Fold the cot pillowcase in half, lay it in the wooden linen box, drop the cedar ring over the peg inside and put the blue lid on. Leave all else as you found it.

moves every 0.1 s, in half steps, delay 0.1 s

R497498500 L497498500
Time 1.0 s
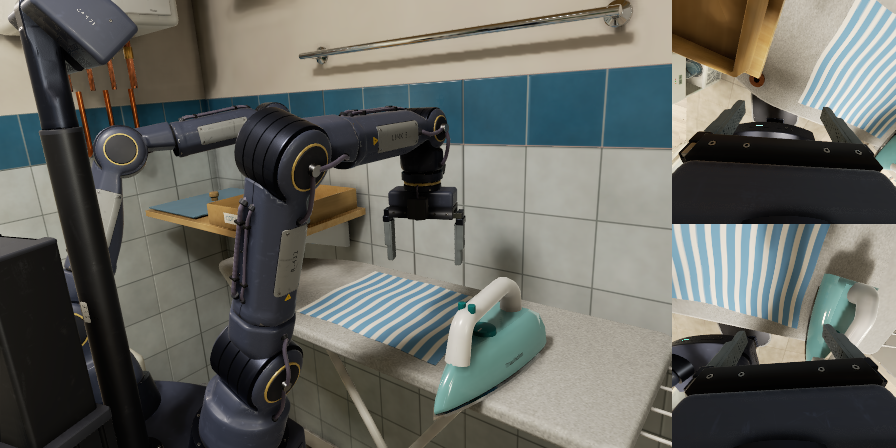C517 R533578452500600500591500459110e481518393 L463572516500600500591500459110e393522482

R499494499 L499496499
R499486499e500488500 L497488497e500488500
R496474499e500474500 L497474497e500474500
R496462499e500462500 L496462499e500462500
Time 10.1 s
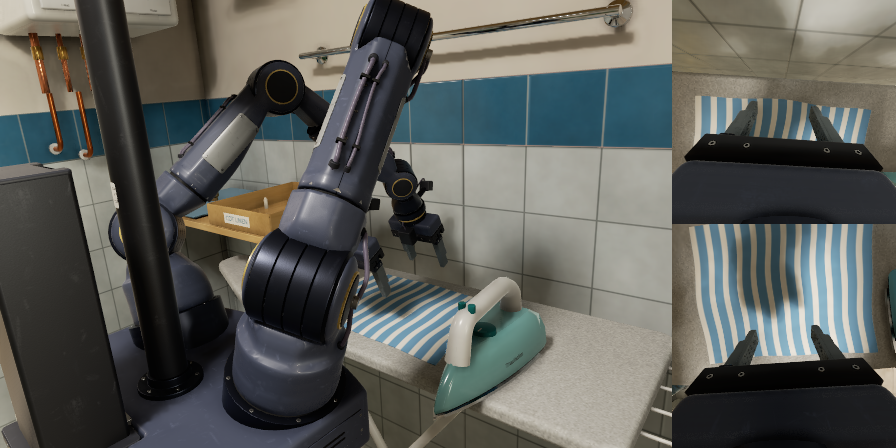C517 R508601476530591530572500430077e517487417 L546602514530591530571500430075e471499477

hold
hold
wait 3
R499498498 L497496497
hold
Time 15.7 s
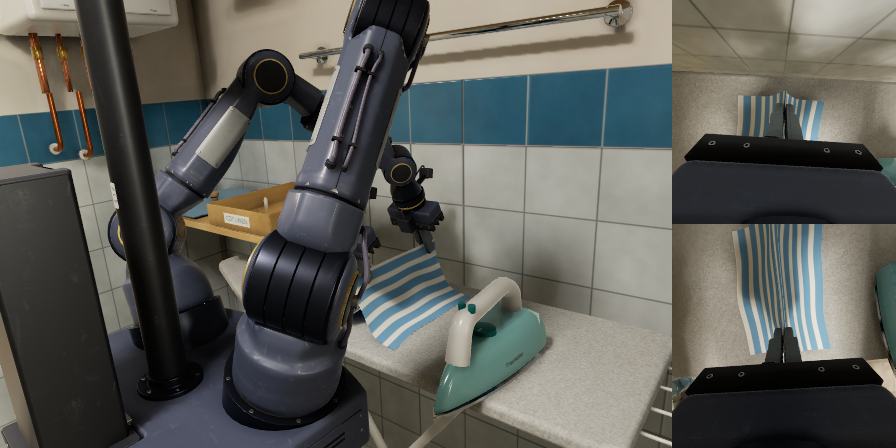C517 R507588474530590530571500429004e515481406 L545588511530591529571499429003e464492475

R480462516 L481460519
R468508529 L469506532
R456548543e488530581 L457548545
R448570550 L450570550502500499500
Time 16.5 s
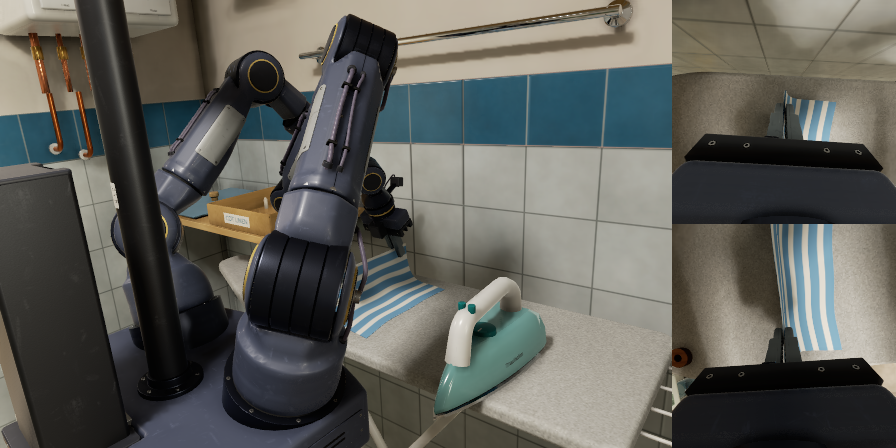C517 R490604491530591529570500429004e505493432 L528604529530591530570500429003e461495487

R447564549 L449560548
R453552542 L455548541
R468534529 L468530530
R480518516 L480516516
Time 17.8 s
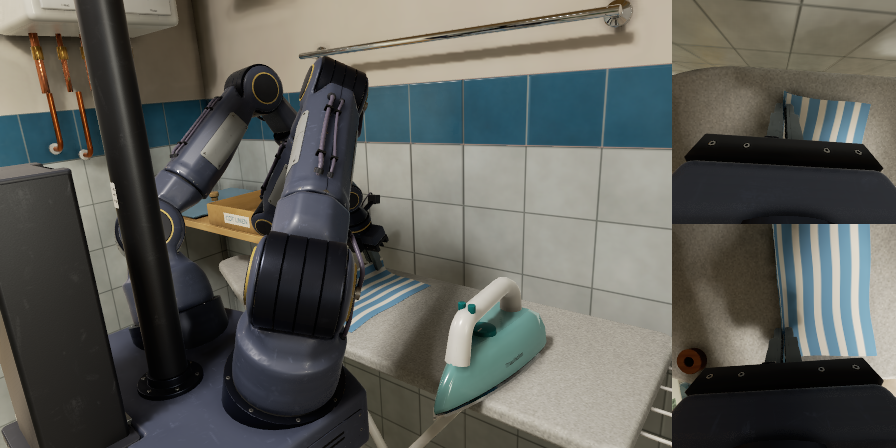C517 R481609500530591530572500431004e499500441 L518610539529591530572500431003e457497494

R518402479500490500500 L507402489502492499500
R520398478500490500500 L507396491502490499500e462458476
R523398481500490500500 L511394494500488500500
R527398486498490501500 L511396500500488500500
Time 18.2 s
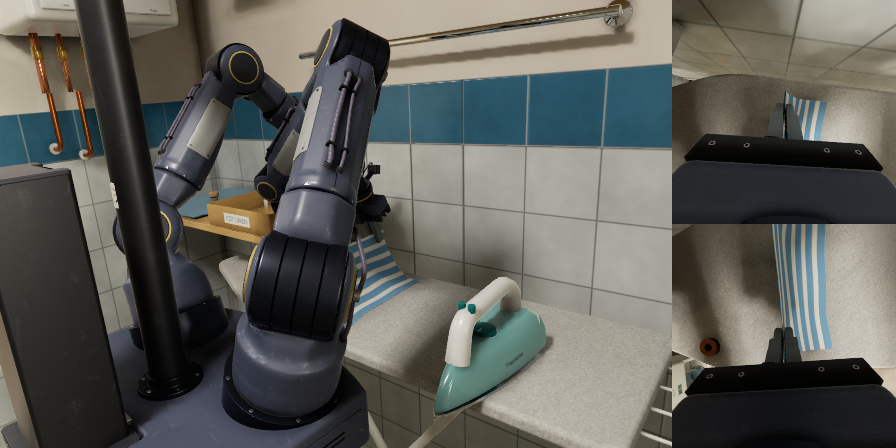C517 R485588496527590533577500436004e506489426 L519589538527591532577500436003e449488488

R533398492498488501500 L515396507500488500500
R539398497500486500500 L519396512500486500500
R542404498500486500500e535484443 L520400514501486502500
R543400502500486500500e534488445 L522398515500486500500
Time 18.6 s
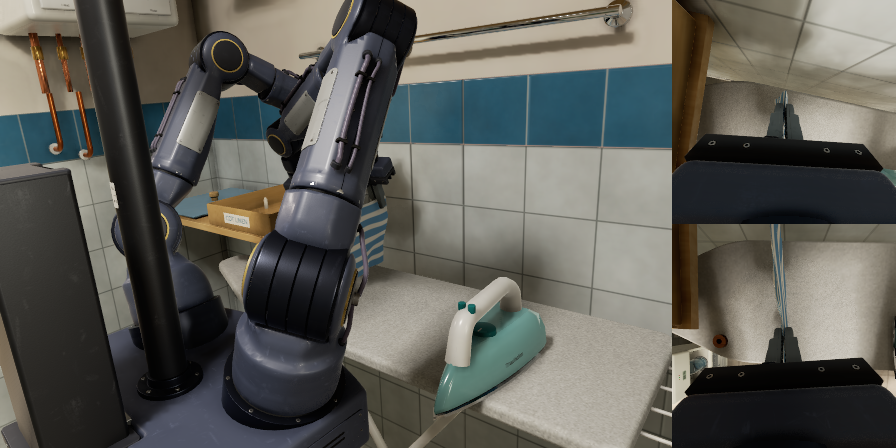C517 R493567496524591535583500444004e514483412 L523567540524591535583500444003e445484485

R543400502500486500500e525490451 L521400516500486500500
R540404500500486500500e519492457 L519404517502486499500
R540406500500486500500 L518404515502486499500
R536416500499488498500 L517414513500486500500
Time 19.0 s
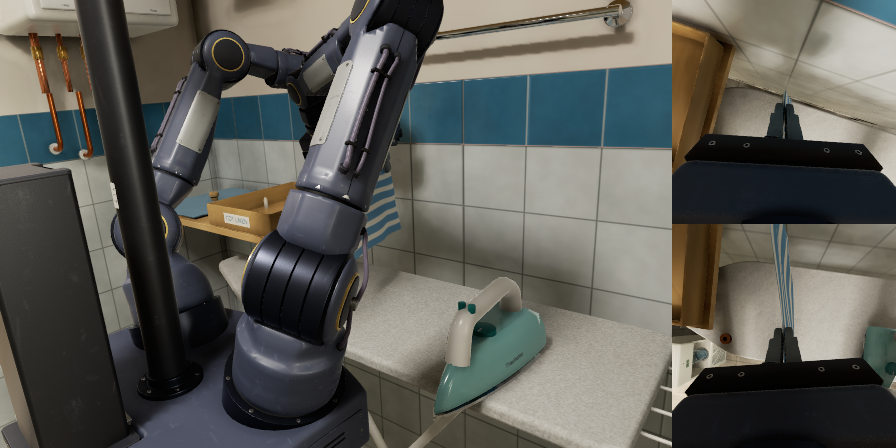C517 R502547496520591538588500453004e518481402 L527547544520591537588500452003e447485483

R528436501499490498500 L512436510500490500500
R517458500500494500500 L507460508502494499500
R508478499 L503478503
hold
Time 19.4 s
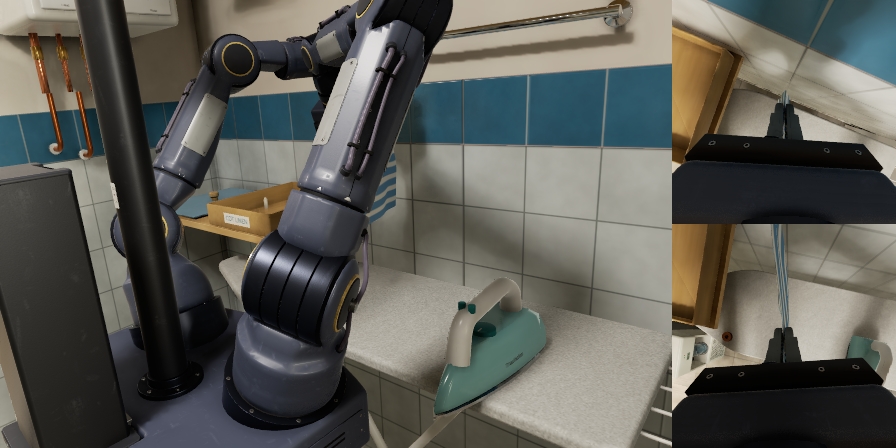C517 R507537497518591538590500457003e519481399 L529537545518591538590500457003e451487483

L499498498500500500500
hold
hold
L497500499
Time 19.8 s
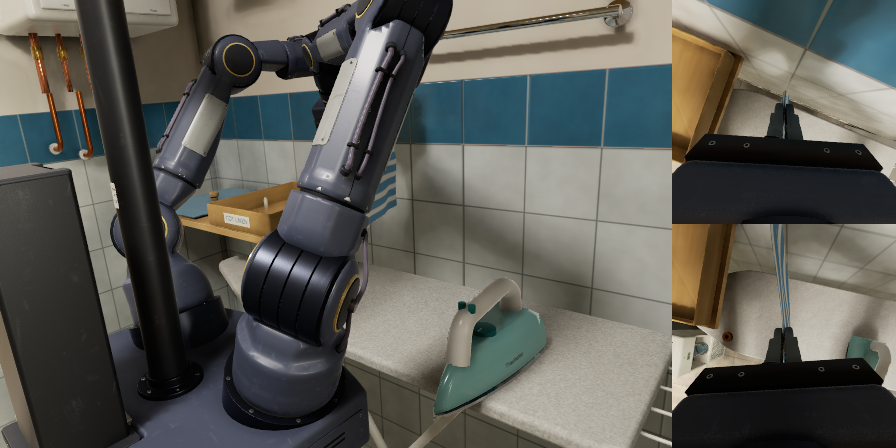C517 R507537497518591538590500457003e519481399 L530537545518591538590500457003e451487483

hold
hold
hold
hold
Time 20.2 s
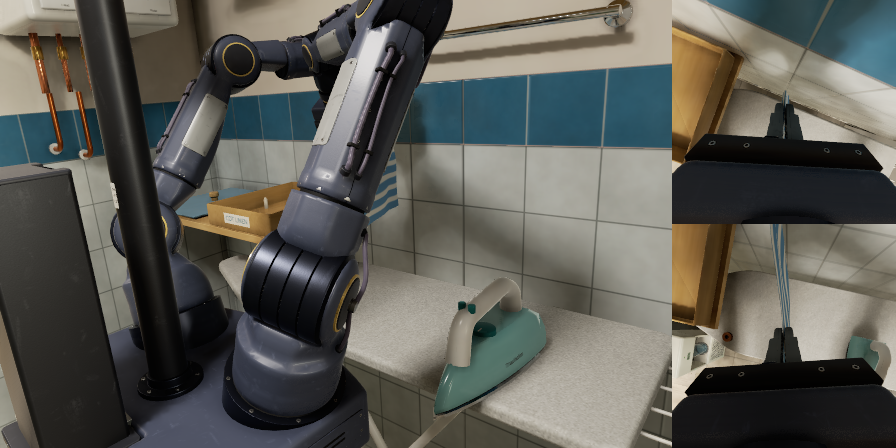C517 R507537497518591538590500457003e519481399 L529537545518591538590500457003e451487483

hold
hold
hold
B500502499
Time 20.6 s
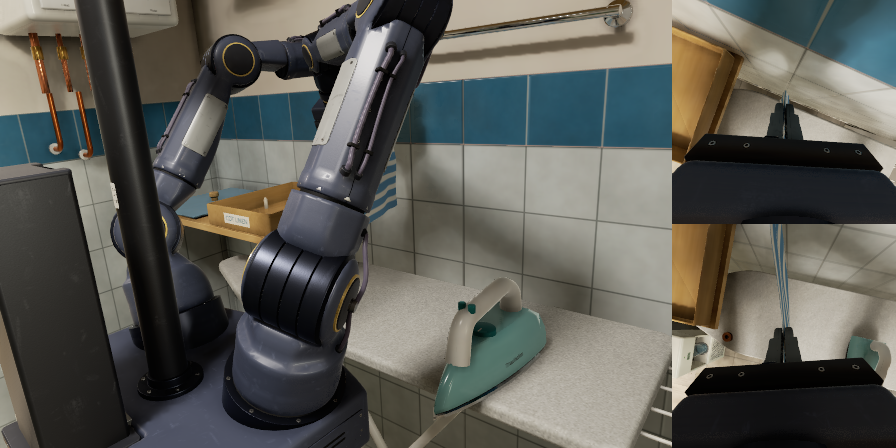C517 R507537497518591538590500457003e519481399 L529537545518591538590500457003e451487483

B499507497
B498516493
B497526490
B496536486
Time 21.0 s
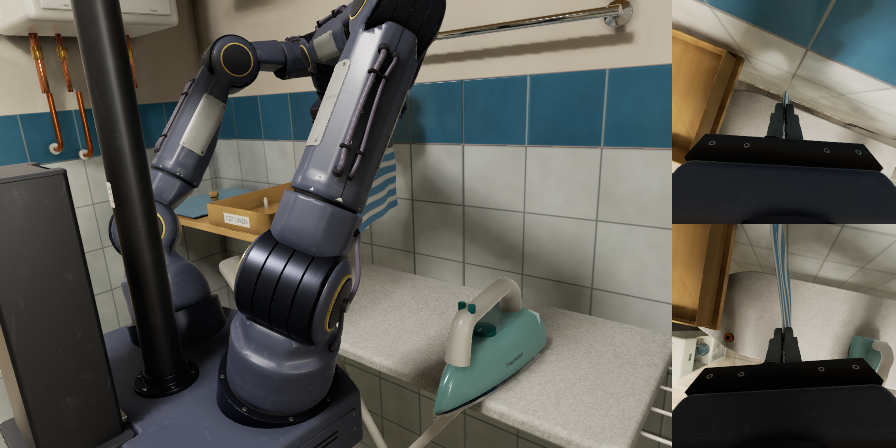C517 R504537499519591538590500455003e514480402 L528537547519591538590500456003e447487487

B495544483
B494551480
B493556478
B493562475
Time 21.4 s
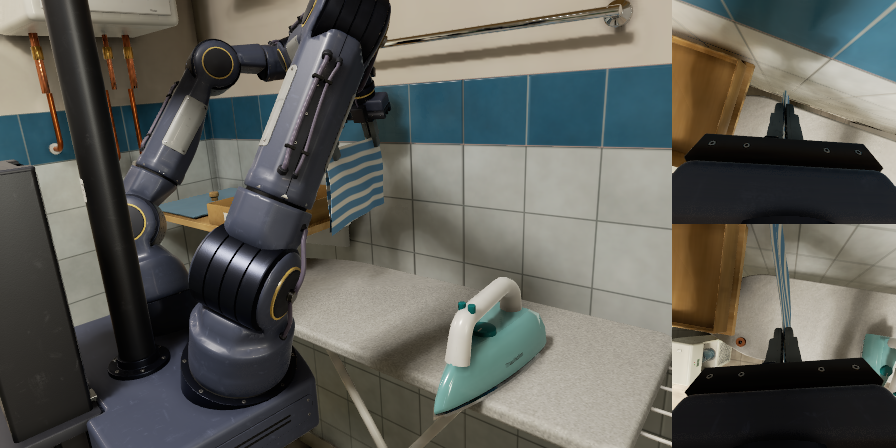C517 R493537509521591537587500451004e498481411 L519537556521591536587500451003e436487499

B493567473
B493569473
B493571472
B493571472
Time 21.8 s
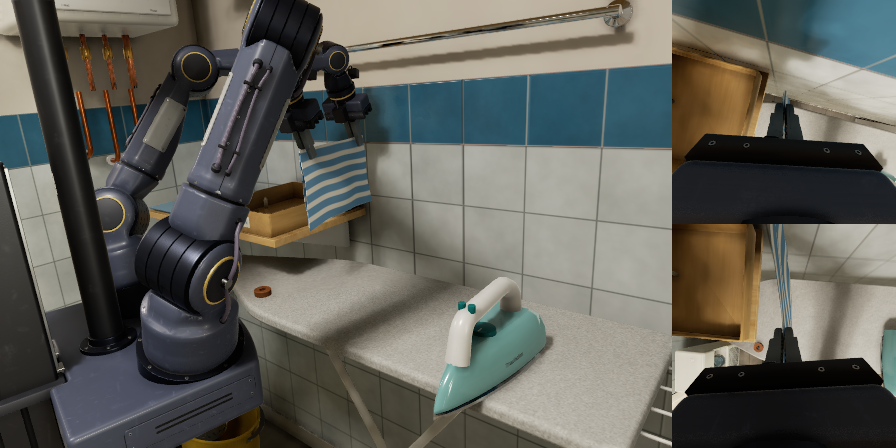C517 R479537523524591535583500444004e476481425 L509537568524591535583500444003e422487518

B493569473
B493566474
B493561476
B493557478
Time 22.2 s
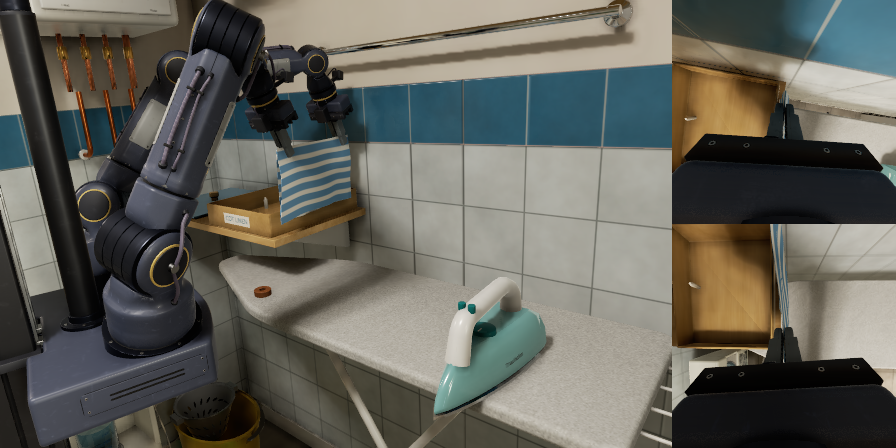C517 R466537538527591533578500437004e456481440 L500537580527591533578500438003e409487538

B494551480
L499498498 B495543483
B496536486
B497527489
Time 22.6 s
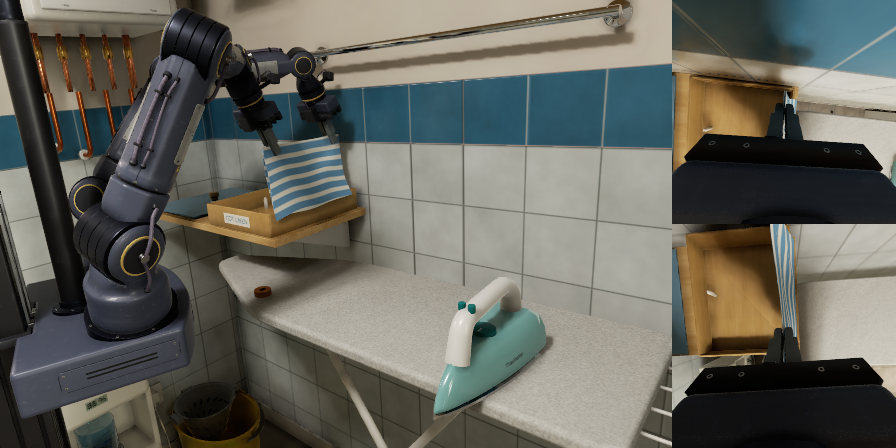C517 R458537549528591532575500433003e443481452 L494537589528591531575500434003e401487551

B498517493
B499507497
hold
hold
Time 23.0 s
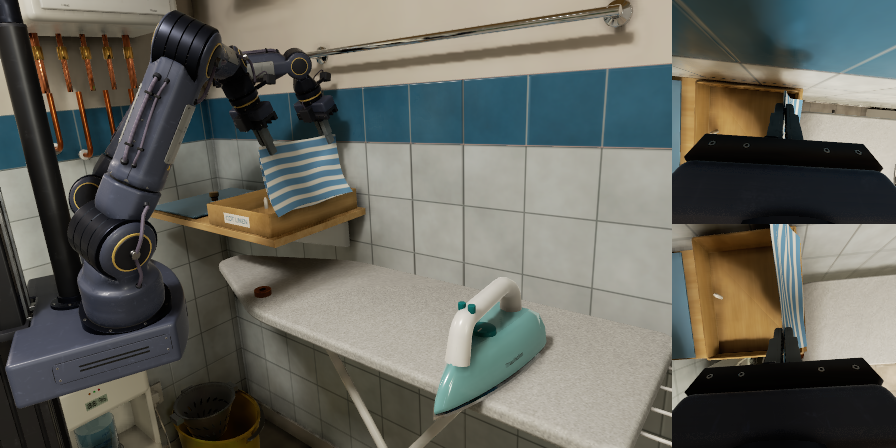C517 R457537551529591531574500432003e440480454 L493537591529591531574500433003e400487554

hold
hold
L497498500
hold
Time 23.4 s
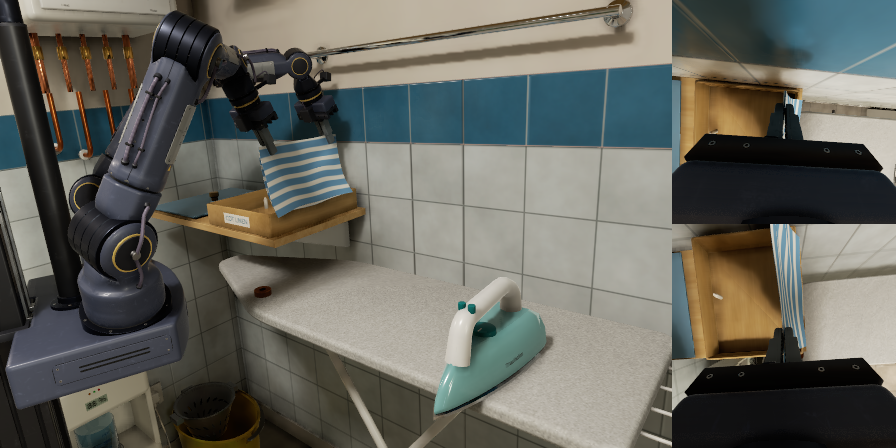C517 R457537551529591531574500432003e440481454 L493537591529591531574500433003e400487554

R497504500 L497504500
R491516504 L492516503
R483534510 L484532512
R473556520 L476554521
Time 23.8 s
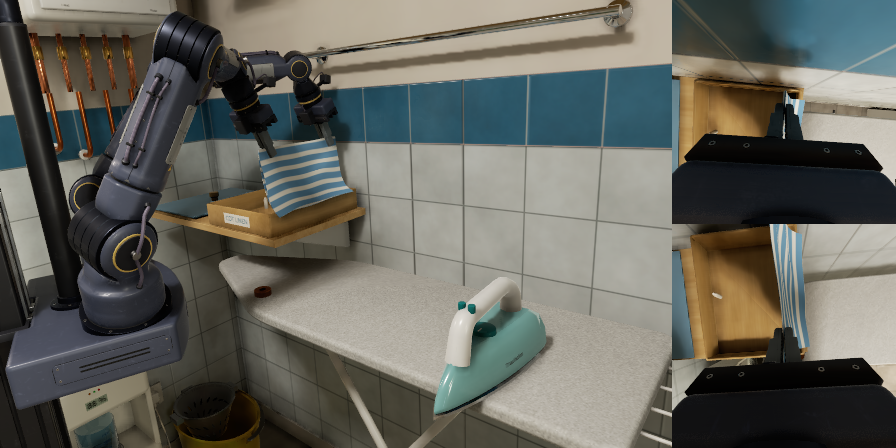C517 R455541552528591531574500432003e440481456 L492541592528591531574500433003e398486555

R465574526500502500500 L468574527500502500500
R460582533 L462584533
R456588538 L459586538
R453586540 L456584541
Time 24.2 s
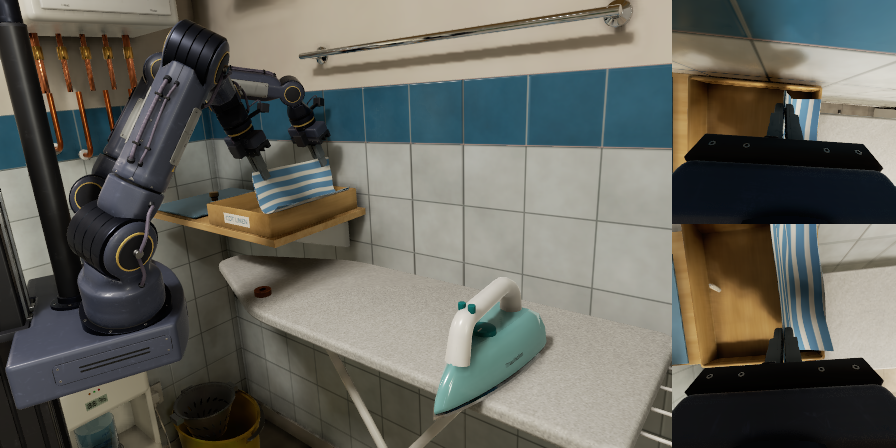C517 R448558560529591531573500432003e441484466 L484558599529591531573500432003e395485559

R453584540e501528572 L454582542
R454578542e498532571 L456576541
R457570540 L459570538
R459560536 L462558536
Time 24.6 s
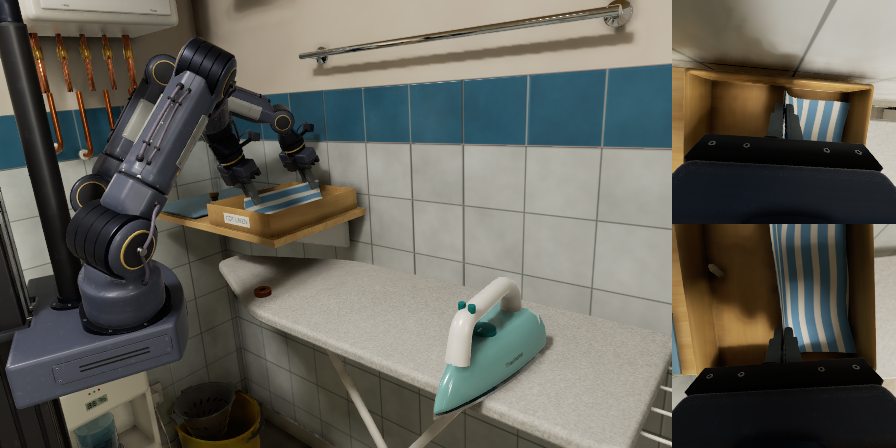C517 R438575569529591531573500432003e440490481 L475575608529591530573500432003e393486564

R466544528 L469542528
R476528518 L478526517
R484514509 L487514510
L494504502
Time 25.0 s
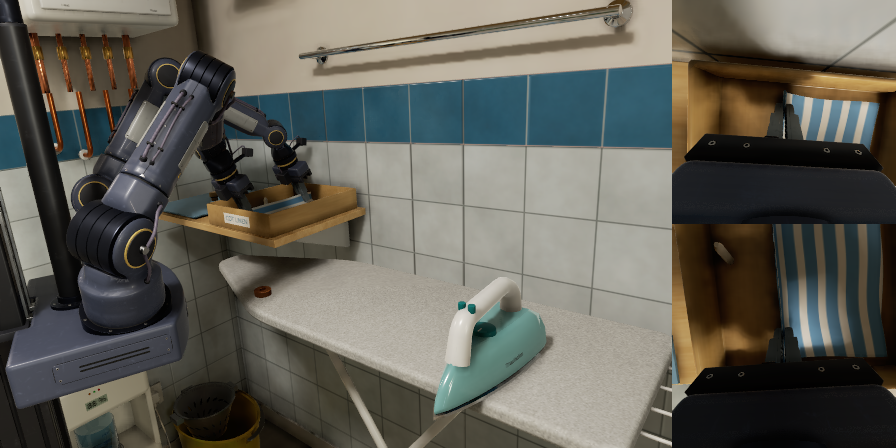C517 R433582574529591531573500432003e437493489 L470582613529591530573500432003e392487567

R497500500
L499498498
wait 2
R498496497500500500540 L500498497502500499540
R498496497500500500540 L500496497502500499540
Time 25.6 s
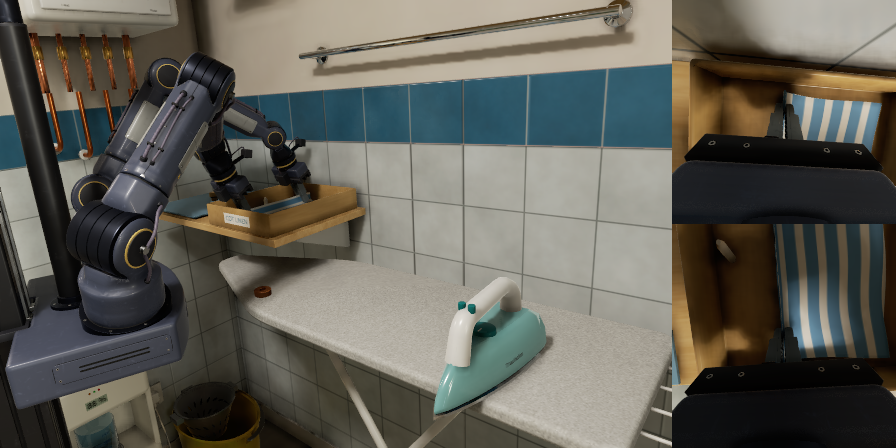C517 R433582574529591531573500432003e437493489 L470582613529591530573500432003e392487567

R498496497500500500540 L500494497500500500540
R499496496500500500540 L499494498500500500540
R500494497500500500527 L499496498500500500536
R500492497 L498494497
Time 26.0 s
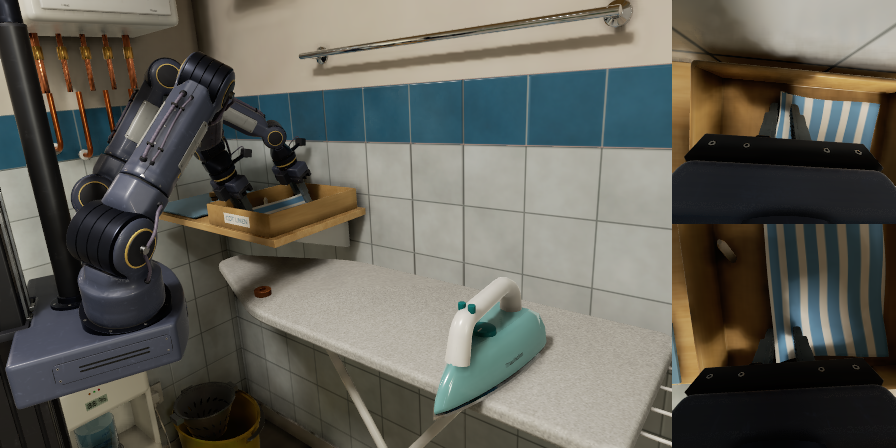C517 R433582574529591531573500432041e437493489 L470582613529591531573500432031e392487567

R497482500 L497484500
R494470502 L491470502500500500505
R492450496 L479450508498500501500
R494436482502496499504 L463438518498500504500
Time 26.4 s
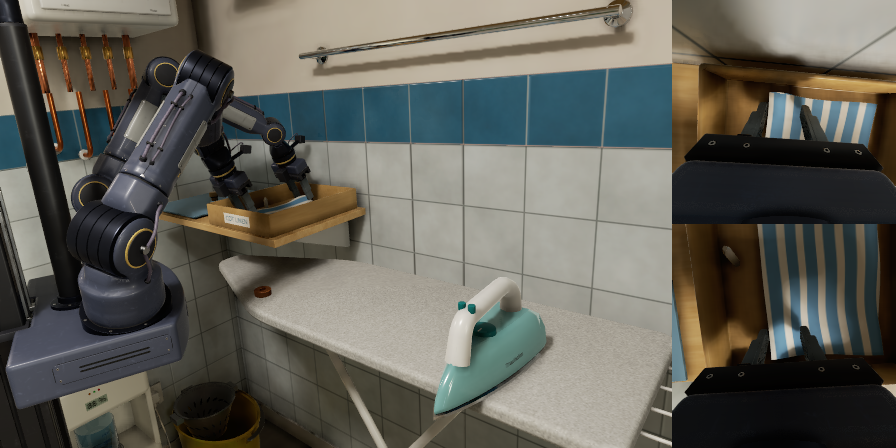C517 R432577574529591531573500432046e436491487 L469578614529591530573500432048e388485567

R502436459502494499500 L445440523495500506500
R509446436502492499500e517468425 L429446528492500509505
R518464417502490499500 L415460533490500510500
R521482407502488499504 L410474533488500511500
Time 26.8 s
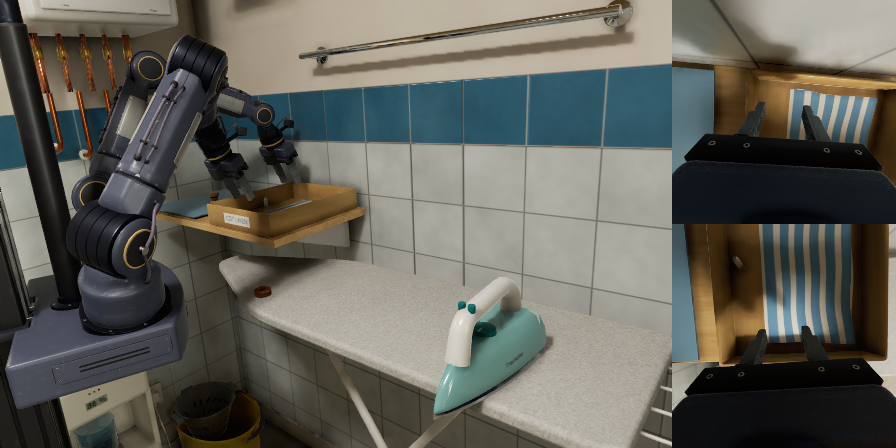C517 R433565565528590533576500436050e438484472 L456566620524593526573500432053e377481569

R523494400502488499500 L404490535488500511500
R522502399502490499500 L405500536488500511504
R522508399502490499500 L403506537488500511500
R521514404502488499504 L402508536488500511500
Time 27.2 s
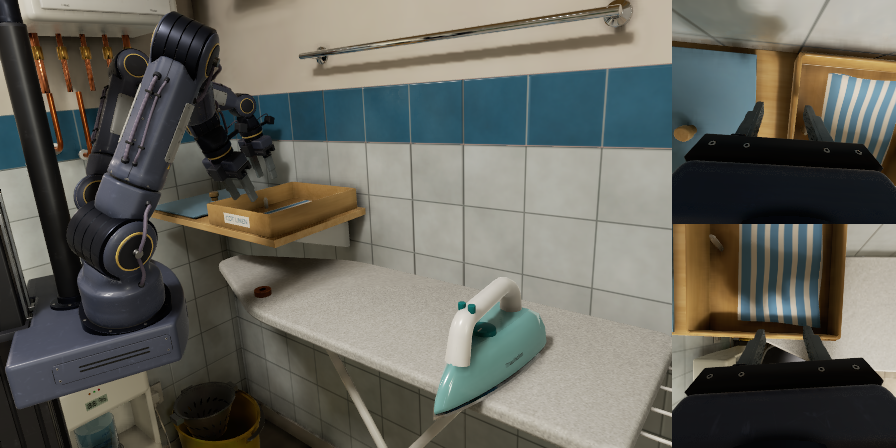C517 R438564544526589537582500442054e437478450 L436564628517597518573500432057e368480572

R516532418502488499500 L400508537488500511500
R514550435502490499500 L400508537488500511504
R512572453502490499500 L403508537488500511500
R509586466503490498504e524512519 L406510535488500511500
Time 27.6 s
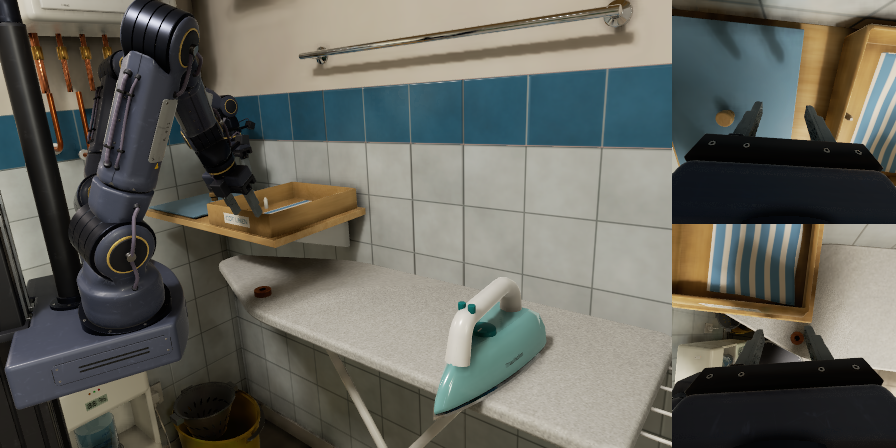C517 R442572528524588541586500449058e435477440 L415566636509599509573500432061e362481574

R506596468503490498500 L409510535490500510500
R504592472502490499500 L418506531492500509500
R502586473502488499500 L437504522493500508500
R502584473500490497500 L454502515495500506500
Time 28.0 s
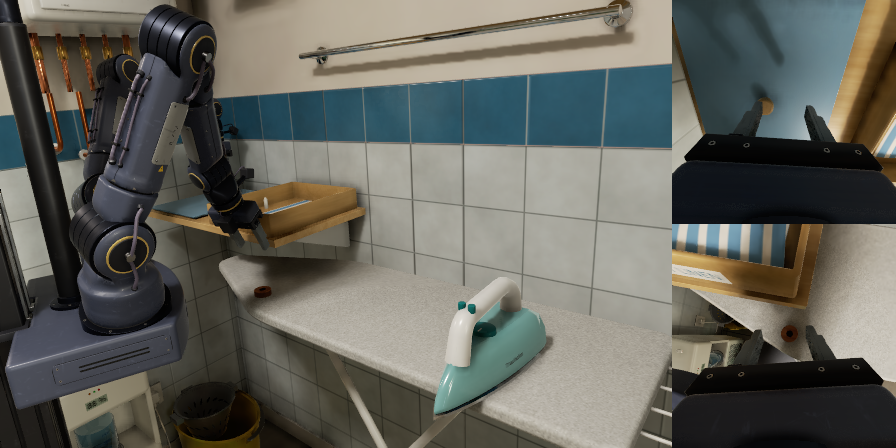C517 R444593522521587544590500456062e443482449 L397568643503600502573499431061e361483578

R502564479502492499500 L475500506
R502542486
R501520492502498499500 L496498498
hold
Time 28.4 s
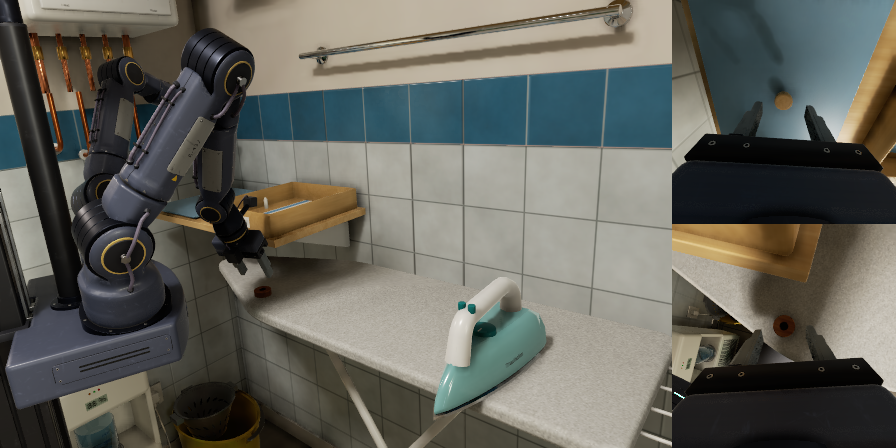C517 R444605519519587546592500460062e454490453 L393569645500600500573500431061e360483578

hold
hold
hold
hold
hold
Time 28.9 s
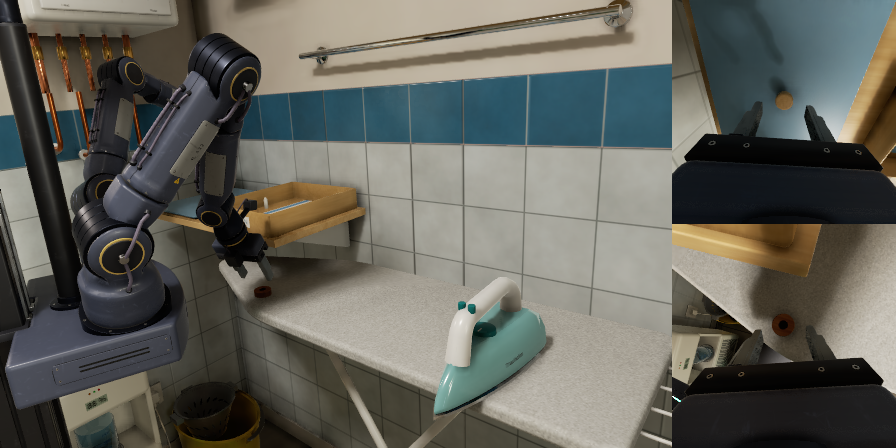C517 R444605519520587546592500461062e454490453 L393569645500600500573500431061e360483579

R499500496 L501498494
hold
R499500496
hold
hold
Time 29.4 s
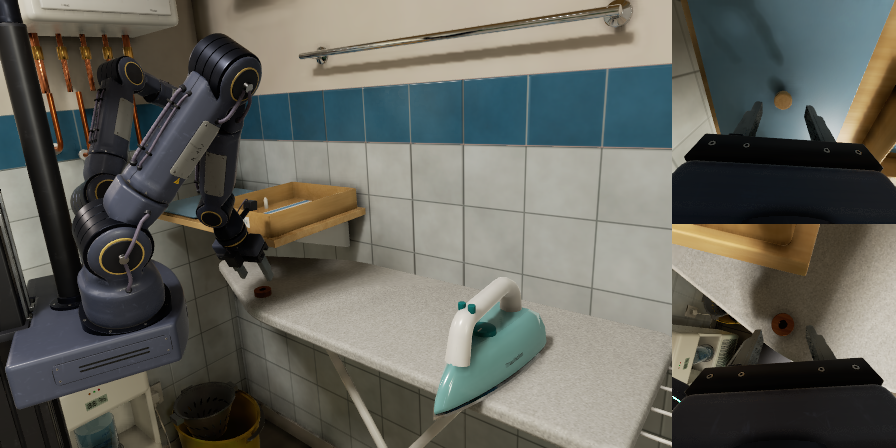C517 R444605518520587546592500461062e455490453 L393569645500600500573500431061e360483578

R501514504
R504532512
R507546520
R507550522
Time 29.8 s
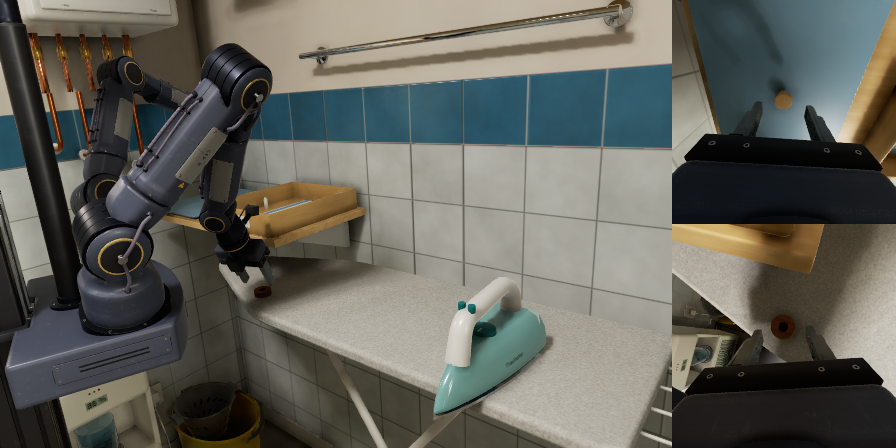C517 R445612521519587546592500461062e461497457 L393569645500600500573500432061e360483578

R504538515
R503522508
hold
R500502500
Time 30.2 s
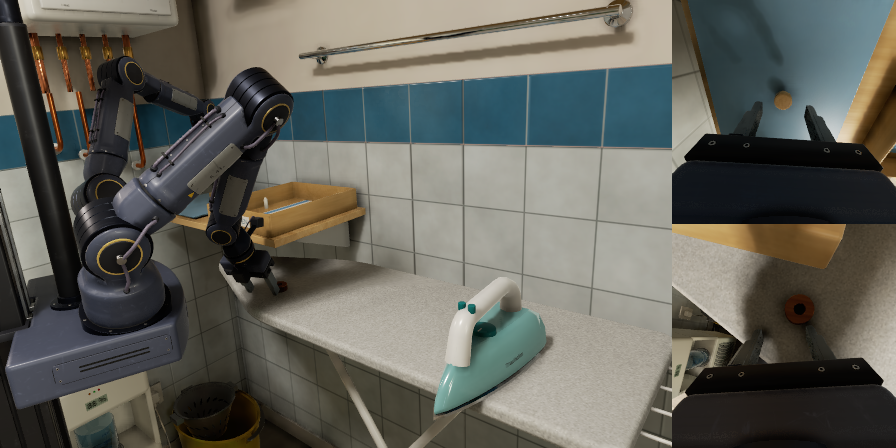C517 R446617524520587546592500461062e466504461 L393569645500600500573500431061e360483578

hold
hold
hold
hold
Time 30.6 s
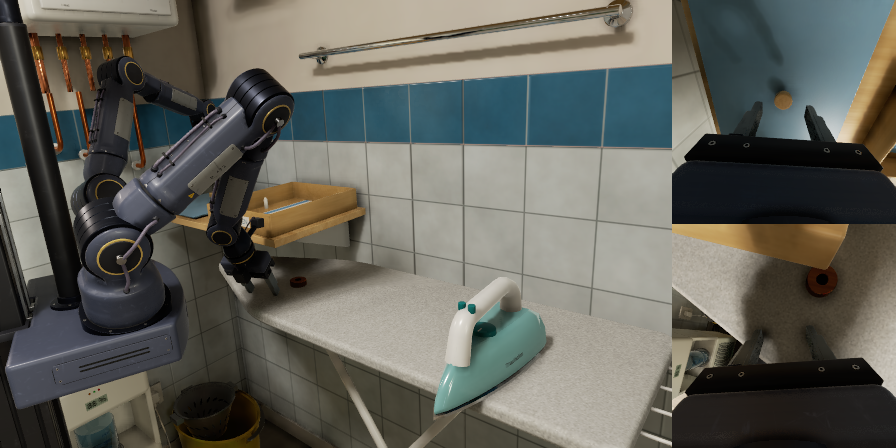C517 R446617524520587546592500461062e466504461 L393569645500600500573500432061e360483578

R497490492500498500500
R496480488502496499500
R499474488503488500500
R506472491503480500500
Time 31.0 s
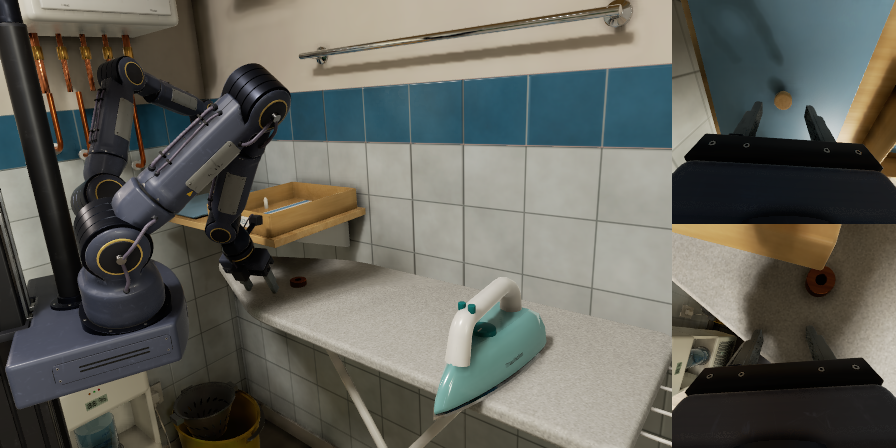C517 R446614523518586547594500465062e464501458 L393569645500600500573500431061e360483578

R513480498504472502500
R518488504506466501500
R519492506506464501500
R519492506506464501500
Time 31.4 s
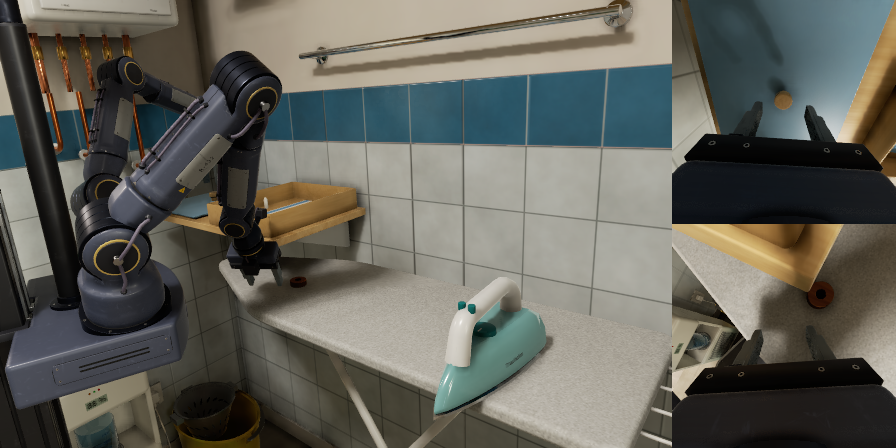C517 R449611523505585553599502488062e462497450 L393569645500600500573500432061e360483578

R519492506506464501500
R521494504506464501500
R521494504507462502500
R519494506507464502500e492494516
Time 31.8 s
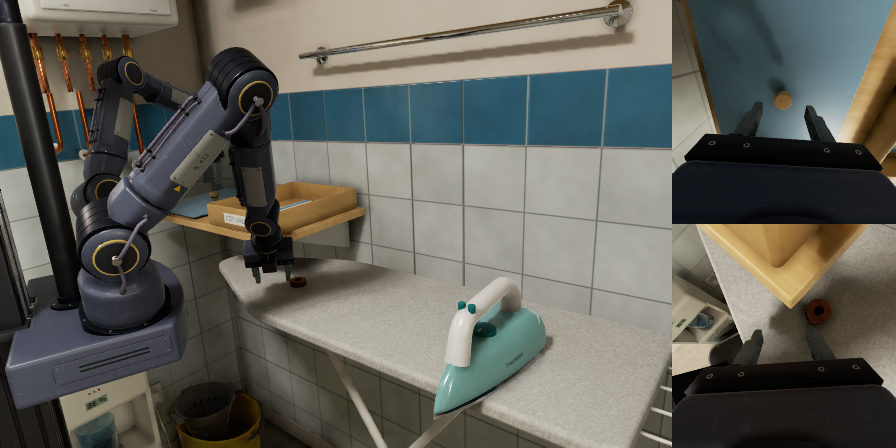C517 R453610525490582556599503515062e461496448 L393569645500600500573500432061e360483578

R519492506506464501500e489492528
R518490507506462501500e493496530
R520492503506462501500e499502528
R520494503506464501500e501506532
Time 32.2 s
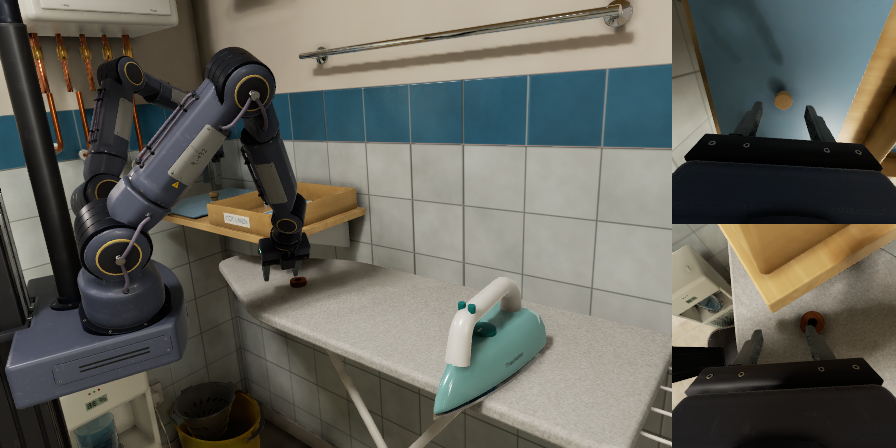C517 R458608526473580554591502541062e460495454 L393569645500600500573500431061e360483578

R520494503506464501500e502510533
R520494503506464501500e504512535
R518492501506466501500e504514535
R516494501504470502500e504514535
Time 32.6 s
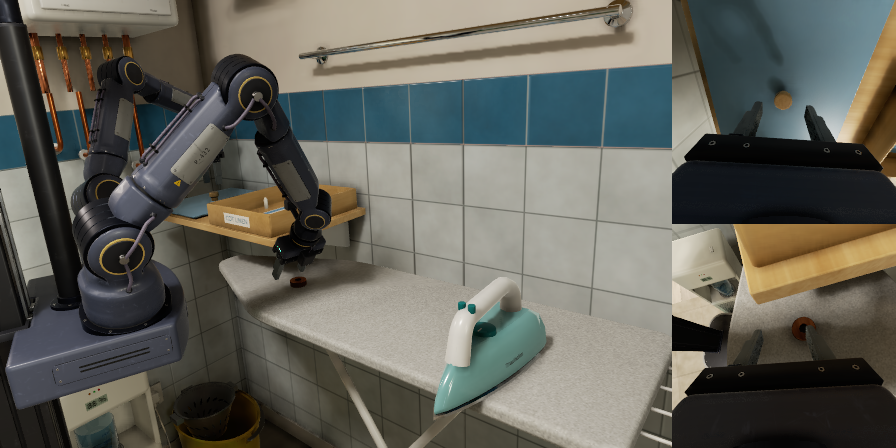C517 R462607527459578548577501564062e460498461 L393569645500600500573500431061e360483578

R513494500503476500500e502512529
R507496500503484500500e501508522
hold
R500500497500498500500
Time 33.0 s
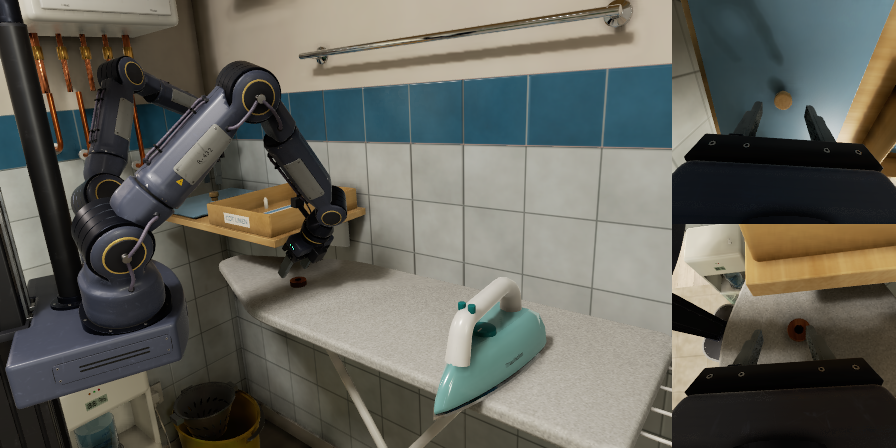C517 R464606527453577544568500573062e460499465 L393569645500600500573500431061e360483578

R500500497
hold
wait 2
R506502501502506499500
R515508506502514499500
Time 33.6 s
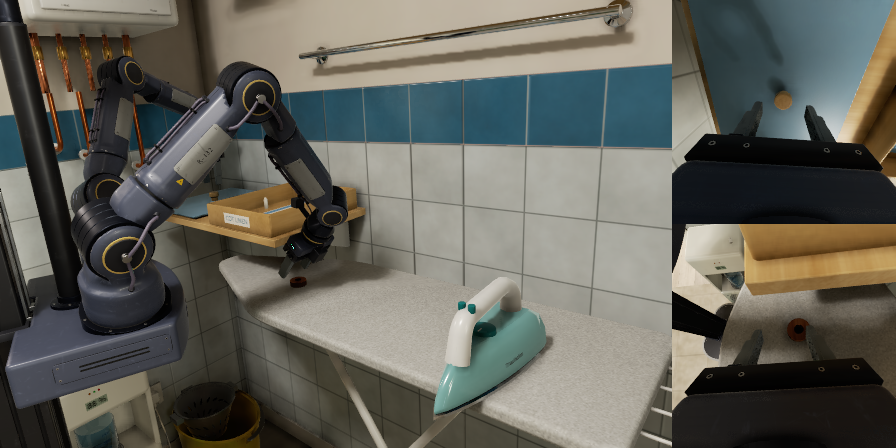C517 R464607528453577544568500573062e461499466 L393569645500600500573500432061e360483578

R520518513500522500500
R517526520500524500500
R504534525500518500500
R489538526
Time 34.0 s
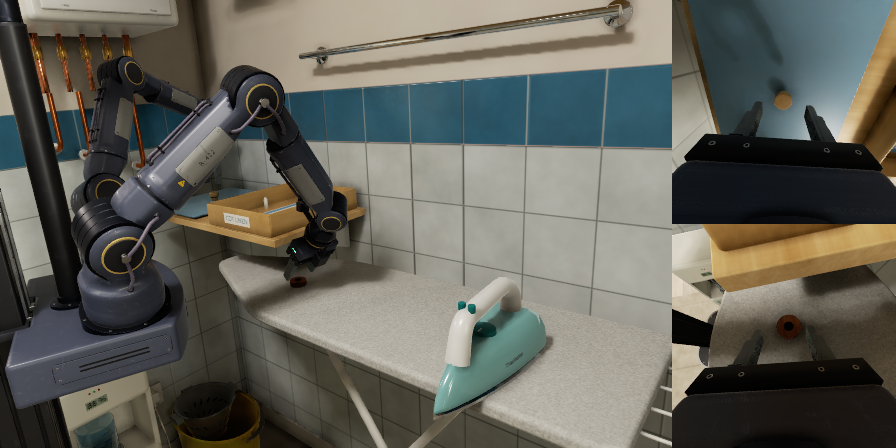C517 R468611531460577550578500562062e463503467 L393569645500600500573500431061e360483578

R486530521
R491516512
R495506504
hold
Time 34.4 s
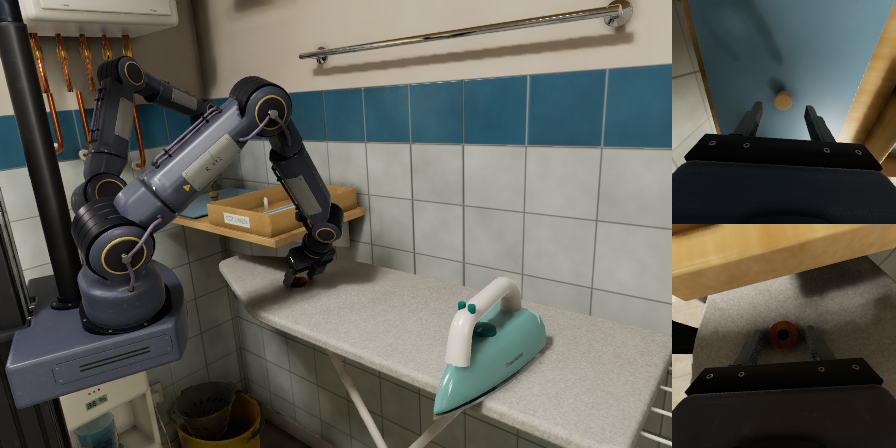C517 R466617535461577551579500561062e464506470 L393569645500600500573500431061e360483578

hold
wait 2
R498500497500502500460
R498500497500502500460
R499498498500500500460
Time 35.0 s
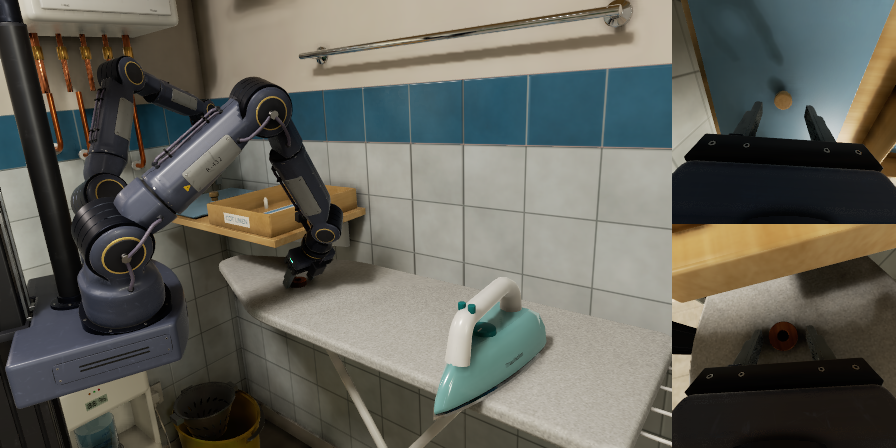C517 R466617535462577551580500560062e464506470 L393569645500600500573500431061e360483578

R500498497500498500460
R500498497500500500460
hold
R501492494
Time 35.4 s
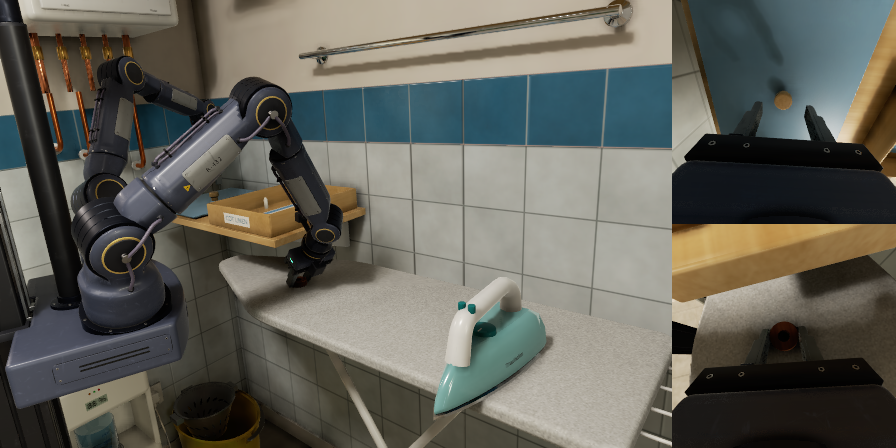C517 R466617535461577551580500560041e464506470 L393569645500600500573500431061e360483578

R506478488
R513456480
R520432470e478460464
R520410467
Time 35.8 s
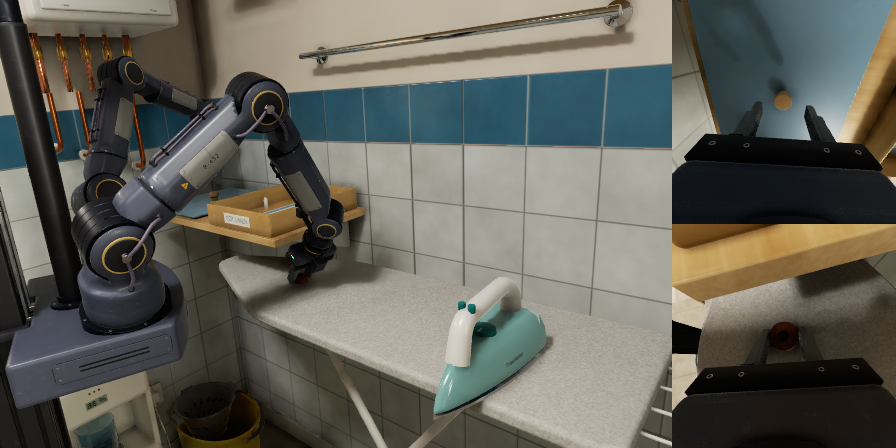C517 R468611533462577551580500560041e461500466 L393569645500600500573500431061e360483578

R515400474
R509394486
R502388493501500502500 L499498498
R499390498
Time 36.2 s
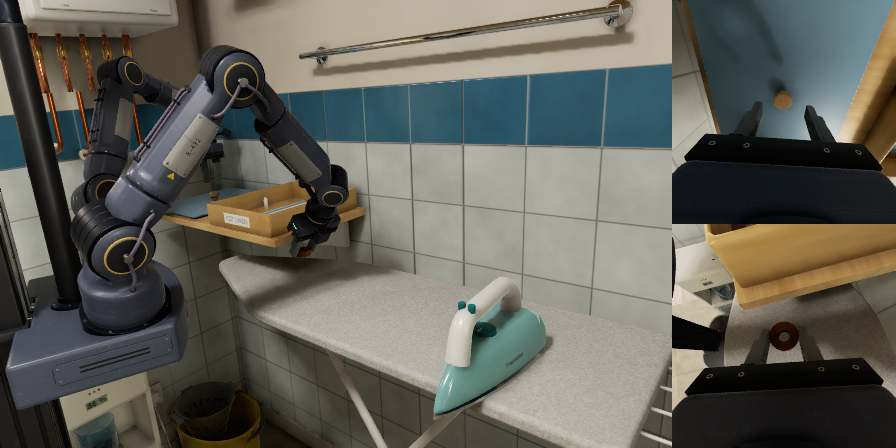C517 R471589528462577551580500560041e451488458 L393569645500600500573500432061e360483578

R499390498500502500500
R494400509
R488420527500502500500
R478448551e487492510
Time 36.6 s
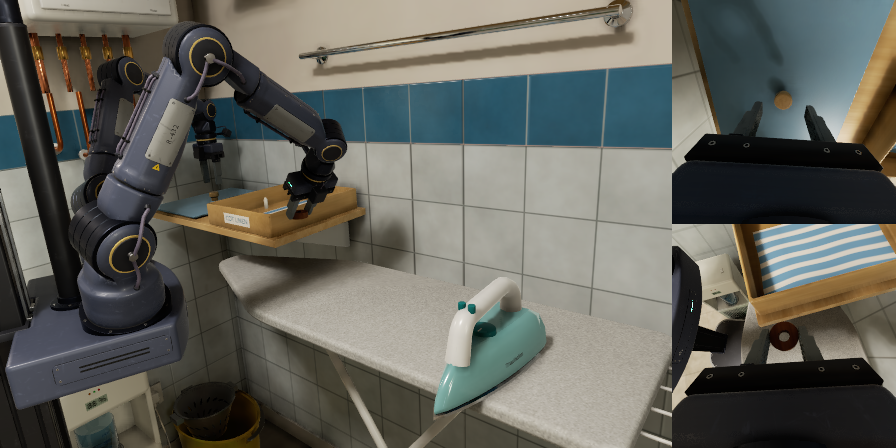C517 R470567530463577552581500559041e441481455 L393569645500600500573500432061e360483578

R471474574
R463492590501502502500
R458498601
R458500601502502499500
